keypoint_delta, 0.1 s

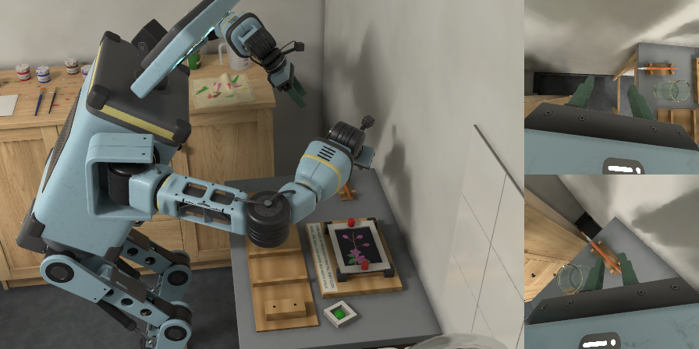R 211 1035 1476, 19 77 61, 90 11 -42, 27. L 82 977 1737, 56 83 -5, -7 0 -100, 60. Base. Camera 1160, -2 58 81, 100 4 0

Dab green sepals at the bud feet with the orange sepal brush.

R509508499473496504478497518 L500500500 B500500500
